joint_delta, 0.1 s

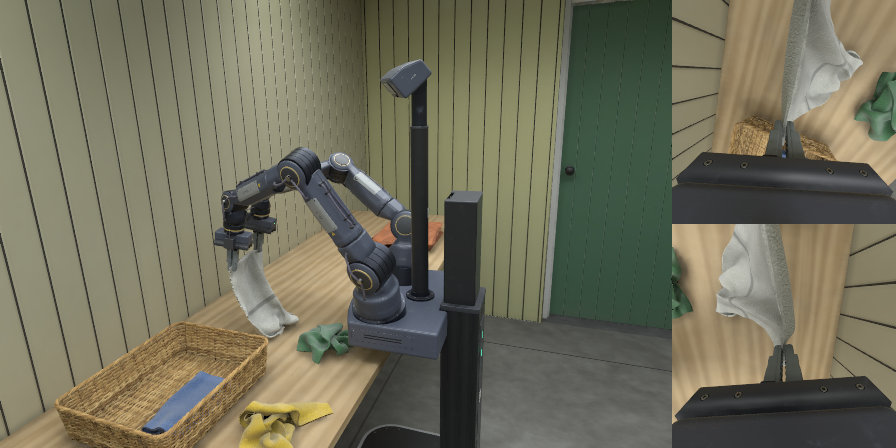R joints -5 54 43 71 -57 78 -40, 562 0 1063, 17 1 -98, 98 6 17, 4. L joints -12 31 -3 86 -25 59 -57, 543 188 1065, 16 3 -99, -96 -22 -16, 4. Torso joints 569. Base. Camera -357 1399 1612, 38 -88 -28, -92 -39 -5

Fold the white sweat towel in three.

R509449516511506519488499 L472477515472491540481498 B500500500
